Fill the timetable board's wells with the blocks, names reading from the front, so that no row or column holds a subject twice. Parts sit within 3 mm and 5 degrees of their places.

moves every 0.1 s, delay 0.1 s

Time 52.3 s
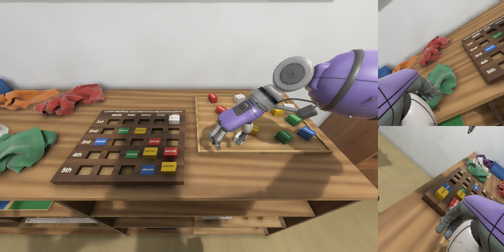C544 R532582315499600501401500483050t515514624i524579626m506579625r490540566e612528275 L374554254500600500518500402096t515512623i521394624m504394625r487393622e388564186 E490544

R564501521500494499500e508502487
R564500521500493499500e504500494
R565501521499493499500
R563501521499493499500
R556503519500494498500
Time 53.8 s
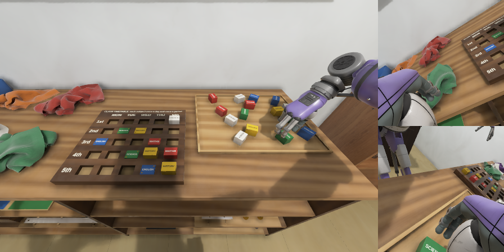C544 R587589333500600500407500464045t515517624i524577626m506577625r490540566e613531274 L374554254500600500518500402096t515512623i521394624m504394625r487393622e387564186 E490544

R500509500t500504500i500494500m500495500
Rt500504500i500494500
Rt500504500i500494500m500495500
Rt500504500i500494500m500496500
Rt500504500i500494500m500495500
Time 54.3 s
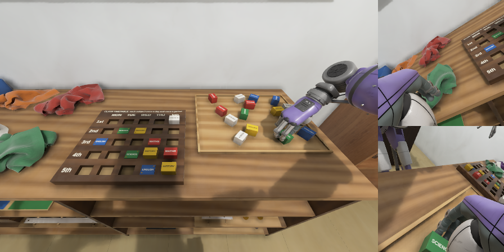C544 R587593333500600500407500464031t515523624i524568626m506570625r490540566e613533274 L374554254500600500518500402096t515512623i521394624m504394625r487393622e387564186 E490544

Rt500499500i500499500m500495500
Rm500495500
Rt501506499i500496499m500499500
R500498500t501513497i499493498m500499498r500501498
R500489500t501518496i499491498m500497498r500500497
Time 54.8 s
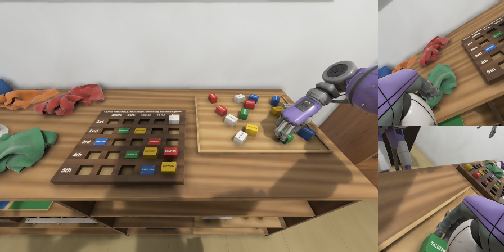C544 R587593333500600500407500464028t515522625i524565626m506565626r490540566e613532274 L374554254500600500518500402096t515512623i521394624m504394625r487393622e387564186 E490544

R499478500m500495497e502490497
R494471501500503500500t502515497m500494498r500500497
R487471502499507500500i498491497r500500497
R473477505499513500500
R460486507500519500500r500500497
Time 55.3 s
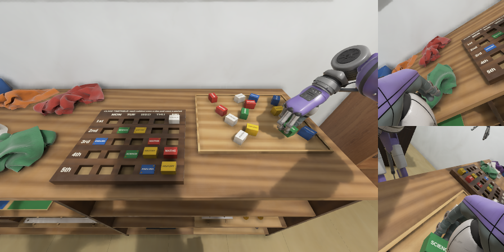C544 R585582333500600500405500469025t514525624i524564626m507566625r490540562e613528273 L374554254500600500518500402096t515512623i521394624m504394625r487393622e387563187 E490544

R448494509500524500500
R440498511500529500500
R435500512500531500500r500501498e497495505
R435500512501531501500e493493510
R434500512501532501500e489492515
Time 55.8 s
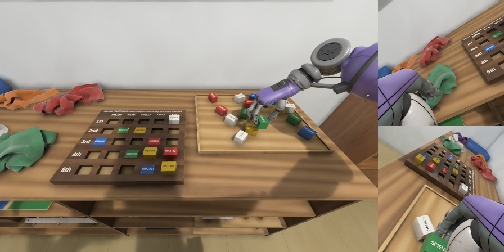C544 R558579338501600499401502512025t515525624i523564626m506566625r490541558e613527273 L374554254500600500518500402096t515512623i521394624m504394625r487393622e387563186 E490544

R433501512501532501500r500501498e484490523
R434500512501532501500e476487528
R433500512501532501500e465484535
R433499512501532501500
R433499512501532500500
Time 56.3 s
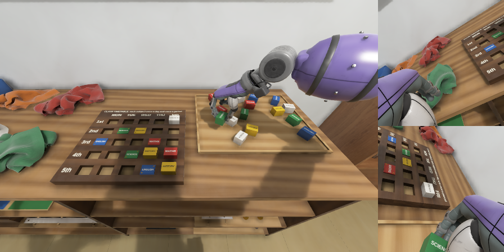C544 R525579344501600498423502563025t515525624i523564626m506566625r490542556e602521285 L374554254500600500518500402096t515512623i521394624m504394625r487393622e387564186 E490544

R433500513502532500500
R434500513502531500500e430492535
R435500512501531500500e422493529
R436501512501531500500e419496521
R441506510501528500500e422503513
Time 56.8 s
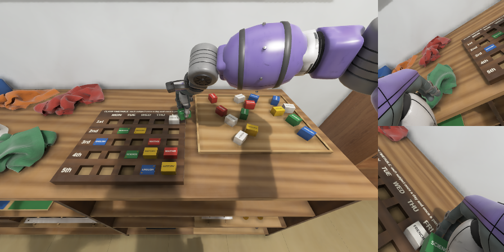C544 R491579350500600499468502595025t515525624i523564626m506566625r490542556e570516304 L374554254500600500518500402096t515512623i521394624m504394625r487393622e387564186 E490544

R450511508501524500500
R466518506501516500500
R479521504501510500500
R491516502
R497506501
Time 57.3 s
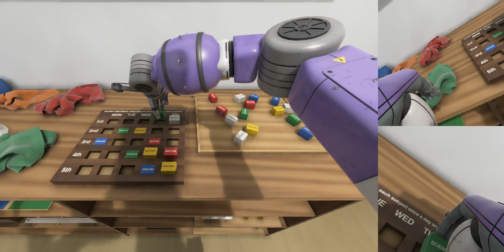C544 R469585354500600499504501600025t515525624i523564626m506566625r490542556e539521307 L374554254500600500518500402096t515512623i521394624m504394625r487393622e387564186 E490544

R500501500
hold
hold
hold
R500501500
R500503500501500502500
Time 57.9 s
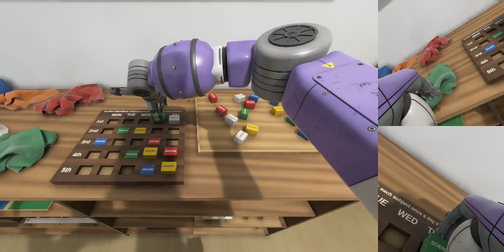C544 R468587354500600499505501600025t515525624i523564626m506566625r490542556e538522307 L374554254500600500518500402096t515512623i521394624m504394625r487393622e387564186 E490544

R500505499501500503500
R500506500
R500506500
R500507500
R500506500
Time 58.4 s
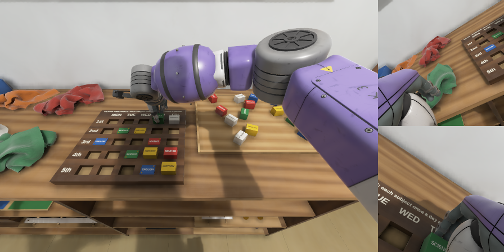C544 R468590354497600500505500600025t515525624i523564626m506566625r490542556e539523308 L374554254500600500518500402096t515512623i521394624m504394625r487393622e387564186 E490544

R500506500
R500505500
hold
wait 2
Rt501508498i500495498m500497499r500501500
R500501500t500501500i500499500m500499500r500501500
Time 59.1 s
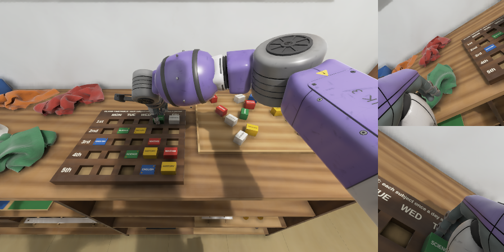C544 R468592354497600500505500600025t515525624i523564626m506566625r490542556e539525308 L374554254500600500518500402096t515512623i521394624m504394625r487393622e387564186 E490544

Rt500499500i500501500m500501500r500499500
R500500500t500499500i499502500m500502500r500499500
R500498500t500498500i500502500m500503500
R500495500t500498500i500503500m500503500
R500489500t500493500i500510500m500508500r500499503e501490499
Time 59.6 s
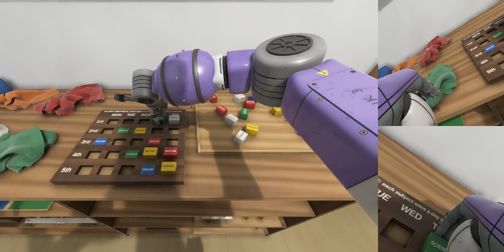C544 R468592354497600500505500600030t514522624i523567626m507568625r490542556e539525308 L374554254500600500518500402096t515512623i521394624m504394625r487393622e387564186 E490544

R501483500t501489500i500514500m500512500r500499505
R505480501500501500500t501492500r500499505
R513481504r500499506
R528485508499503500500r500499505
R542490512499504500500r500500504e534492500
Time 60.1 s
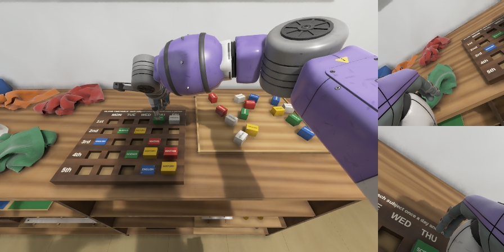C544 R472583355497600500506500600053t515512624i523581626m507581625r490540563e542520307 L374554254500600500518500402096t515512623i521394624m504394625r487393622e387564186 E490544

R555497515500505500500e543494497
R563499517500505499500m500501500e547495495
R566500517500506499500r500500501e547499493
R568500518500506499500e547501490
R567501518499506500500e545502487
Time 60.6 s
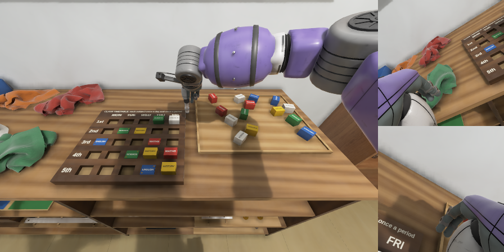C544 R502582364498600501516500599054t515512624i523581626m507581625r490540566e564517306 L374554254500600500518500402096t515512623i521394624m504394625r487393622e388564186 E490544

R567500518499506500500e539502487
R569500519500507499500e537502485
R566499518500506499500e532502485
R566500518500506499500e529504485
R568500519500506500500e527505485
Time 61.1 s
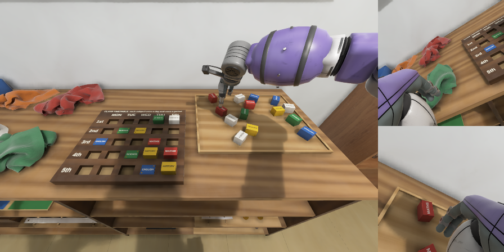C544 R537581373499600500527500596054t515512624i523581626m507582625r490540566e584518298 L374554254500600500518500402096t515512623i521394624m504394625r487393622e387564186 E490544

R567501518500506500500e522506487
R569500518500506499500e519506488
R568500518500506499500e514506490
R566499518501506499500e509505494
R568500518500506499500
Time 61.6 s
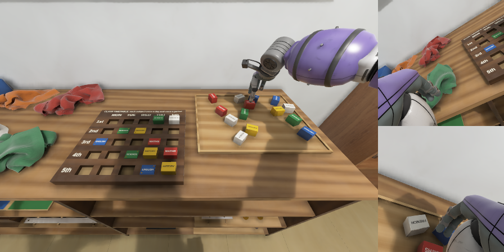C544 R572581382499600500537501593054t515512624i523581626m507582625r490540566e595521292 L374554254500600500518500402096t515512623i521394624m504394625r487393622e387564186 E490544

R566500518500506499500
R560503516500506500500
R549505514501505499500
R534508510501503499500
R519510506501502499500
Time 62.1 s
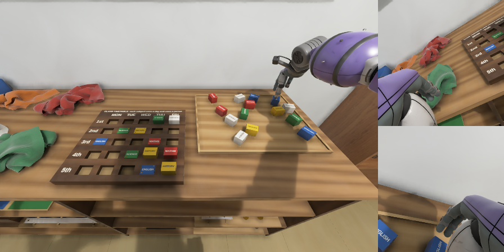C544 R602583390500600500545501589054t515512624i523581626m507582625r490540566e594526293 L374554254500600500518500402096t515512623i521394624m504394625r487393622e387564186 E490544

R509507503
R503503502
hold
hold
R499510501t500503500i500497500m500498501
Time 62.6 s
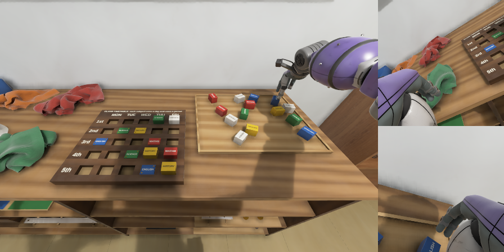C544 R606585391500600500547500588054t515512624i523581626m507582625r490540566e592529295 L374554254500600500518500402096t515512623i521394624m504394625r487393622e387564186 E490544

R499519503t500505500i500495500m500495501
R499521502t500505500m500495500
R500515501t500505500i500494500m500494500
R501508500t500504500i500494500m500494500
R500503500t500504500i500494500m500495500
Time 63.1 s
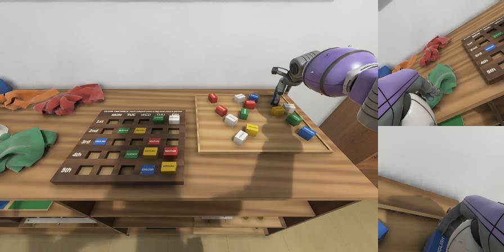C544 R606593392500600500547500588042t515518625i523574626m507575626r490540566e590533296 L374554254500600500518500402096t515512623i521394624m504394625r487393622e387564186 E490544

Rt500499500i500499500m500494500
Rt500504499i500498499m500498499
Rt501510499i500495499m500497499r500500498
Rt501516497i499493498m499495498r500500497
R500498500t501516497i499493499
R500489500t501516497i499491499m499493498r500500497e501491500
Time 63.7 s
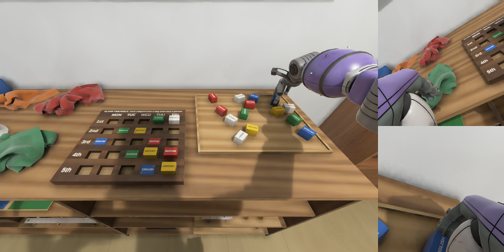C544 R606593392500600500547500588037t515519624i524572625m506572625r490540564e590533296 L374554254500600500518500402096t515512623i521394624m504394625r487393622e387564186 E490544

R499478500t501515497r500500497
R495470498500502500500i499491498
R487470494500504500500r500500497
R473478489500507500500
R460486483500510500500
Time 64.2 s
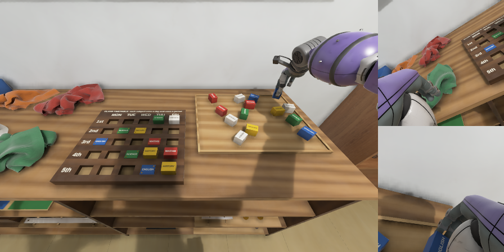C544 R602581390500600500550499586037t515519624i523571626m506572625r490540560e592526294 L374554254500600500518500402096t515512623i521394624m504394625r487393622e387564186 E490544

R446494477500513500500m500493498r500501498e503484496 Le500499500
R437498473500516500500e494485503
R432500471499517500500e485488509
R432500471499518501500r500501498e478492514
R433500472499517500500e472493516
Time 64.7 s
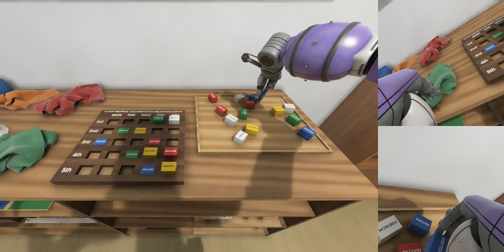C544 R573579378501600501571499571037t515519624i523571626m506572625r490541557e593519293 L374554254500600500518500402096t515512623i521394624m504394625r487393622e387564186 E490544

R433501472499517500500e464493519
R432501471499517500500e458494520
R433501471499517500500e455499519
R431501471499517500500e449501518
R432502471499517500500e445504516
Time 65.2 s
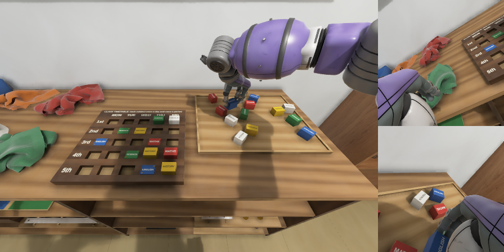C544 R539579363501600501589498546037t515519624i523571626m506572625r490542556e575516302 L374554254500600500518500402096t515512623i521394624m504394625r487393622e387564186 E490544

R430500471499518500500e438497511
R432501471499517500500e433490505
R432500471500517500500e431492500
R434501471500517500500e436504496
R441505475499515500500e443515494
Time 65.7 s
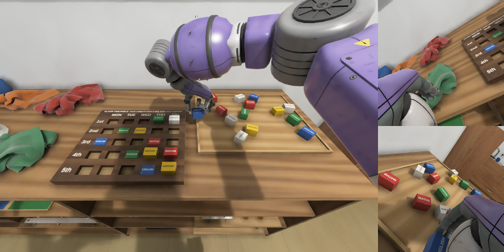C544 R504579348502600501599498517037t515519624i523571626m506572625r490542556e544514307 L374554254500600500518500402096t515512623i521394624m504394625r487393622e387564186 E490544

R452512479499512500500e451522493
R465519485500509500500e465527494
R480521492500505500500e480526496
R492515496
R498505499
